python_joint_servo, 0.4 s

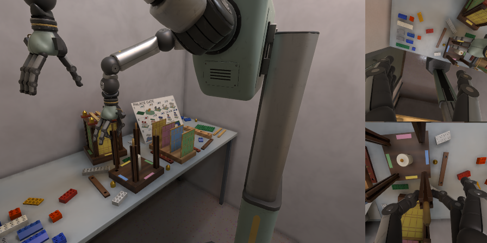R joints 90 -8 -118 66 -62 12 85, 541 80 231, 0 3 -100, 14 99 3, 15, tips 0 -18 143, 23 78 145, 0 14 145, -23 77 145. L joints 141 45 -136 109 -73 29 -126, 503 313 497, 1 0 -100, 0 -100 0, 126, tips 0 76 145, 23 -74 147, 0 -74 147, -23 -74 147. Torso joints 914. Base. Camera -96 644 604, 42 -84 -34, -89 -46 4
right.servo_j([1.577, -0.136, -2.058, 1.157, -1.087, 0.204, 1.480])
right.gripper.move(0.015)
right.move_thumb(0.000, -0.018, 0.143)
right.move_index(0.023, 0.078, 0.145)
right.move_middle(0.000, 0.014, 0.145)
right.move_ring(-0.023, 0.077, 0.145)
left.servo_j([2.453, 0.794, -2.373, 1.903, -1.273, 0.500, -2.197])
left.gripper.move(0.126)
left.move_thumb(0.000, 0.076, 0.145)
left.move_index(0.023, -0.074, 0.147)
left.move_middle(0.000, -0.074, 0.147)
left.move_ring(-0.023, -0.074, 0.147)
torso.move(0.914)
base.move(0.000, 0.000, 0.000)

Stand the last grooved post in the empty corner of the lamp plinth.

right.servo_j([1.576, -0.129, -2.058, 1.164, -1.086, 0.200, 1.481])
right.gripper.move(0.000)
right.move_thumb(0.000, 0.009, 0.129)
right.move_middle(0.000, -0.024, 0.121)
right.move_ring(-0.023, 0.078, 0.145)
